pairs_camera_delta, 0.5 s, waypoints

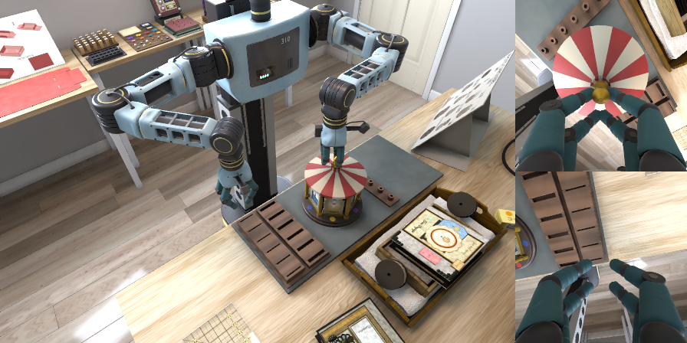R -53 73 906, 7 70 71, -91 34 -24, 22, tips 19 -19 131, 19 19 131, -19 19 131, -19 -19 131. L 211 -34 947, 8 70 71, -5 71 -70, 12, tips 19 13 130, 19 -14 130, -19 -6 131, -19 4 131. Base. Camera 870, -7 -70 -71

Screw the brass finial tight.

R: position x=+0 y=+0 z=+0 rotation rx=+0.0 ry=-0.1 rz=+0.1 index index_x=+0 index_y=+1 index_z=+0 middle middle_x=+0 middle_y=+0 middle_z=+0 ring ring_x=+0 ring_y=+0 ring_z=+0 | L: position x=+14 y=-12 z=+13 rotation rx=+5.4 ry=+47.9 rz=+49.1 grip=-12 thumb thumb_x=-1 thumb_y=-19 thumb_z=-8 index index_x=+0 index_y=+29 index_z=-16 middle middle_x=+0 middle_y=+33 middle_z=-23 ring ring_x=+0 ring_y=-33 ring_z=-24 | base forward=+0 left=+0 turn_left=+0.0
